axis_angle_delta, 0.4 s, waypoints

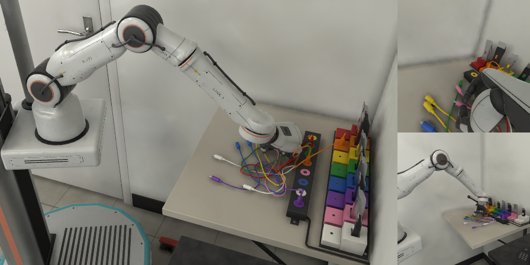R 770 -39 8, -2 41 -91, 97 23 8, 0, tips 24 51 154, 26 78 156, 10 63 93, -14 60 82, -31 58 75. Base. Camera 392 -1119 919, 8 79 -61, 100 -9 2

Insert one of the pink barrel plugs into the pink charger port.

position: -0.1 0.2 4.5; rotation: -0.58 -0.25 0.78 1.0; gripper: 0.0; thumb: 0.1 1.0 -0.3; index: 0.1 -1.0 -0.4; middle: 0.0 0.1 -0.4; ring: 0.0 0.1 -0.3; little: 0.0 0.0 -0.2
base: 0.0 0.0 0.0
